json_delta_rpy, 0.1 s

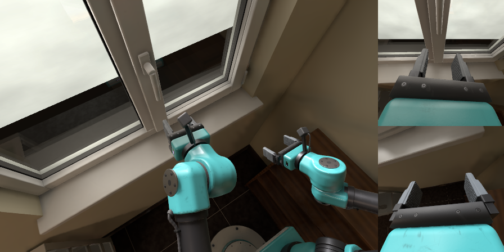R 476 -210 1258, 81 1 -59, -3 -100 -5, 94. L 653 111 1474, 96 -5 -28, -9 -99 -14, 52. Camera 408 215 1957, 40 -24 -88, -52 -85 -1

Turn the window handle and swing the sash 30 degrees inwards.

{"left": {"position": {"x": 15.6, "y": -3.9, "z": 6.7}, "rotation": {"roll": -2.1, "pitch": -2.2, "yaw": 1.5}}}
